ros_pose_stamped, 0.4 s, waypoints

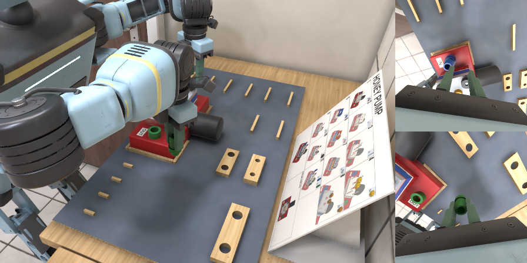R 417 46 137, 0 -1 -100, 86 -51 0, 23. L 346 340 155, 0 1 -100, 87 -50 0, 33. Base. Camera 678 -472 626, -29 73 -62, 93 38 1
right_pose: {position: {x: 0.4168, y: 0.0462, z: 0.1370}, orientation: {x: 0.868, y: 0.497, z: -0.002, w: 0.003}}
right_gripper: {position: 0.0234}
left_pose: {position: {x: 0.3463, y: 0.3399, z: 0.1549}, orientation: {x: -0.866, y: -0.500, z: -0.002, w: 0.002}}
left_gripper: {position: 0.0332}
base: {forward: 0.0000, left: 0.0000, turn_left: 0.000}

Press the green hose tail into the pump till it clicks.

right_pose: {position: {x: 0.3427, y: 0.1068, z: 0.1382}, orientation: {x: 0.868, y: 0.497, z: -0.003, w: 0.001}}
right_gripper: {position: 0.0155}
left_pose: {position: {x: 0.3463, y: 0.3399, z: 0.1548}, orientation: {x: -0.866, y: -0.500, z: -0.002, w: 0.002}}
